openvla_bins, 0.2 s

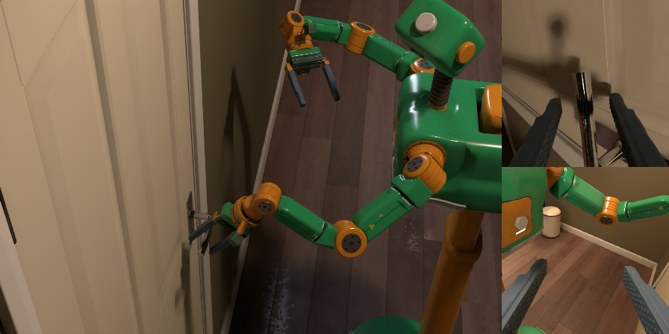R 168 -169 1873, 28 88 -39, -95 18 -27, 80. L -109 176 1767, -64 48 61, -75 -57 -34, 50. Camera 2364, 1 -72 -69

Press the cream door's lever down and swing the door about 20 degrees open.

128 128 128 128 128 128 255 124 131 132 127 128 128 159
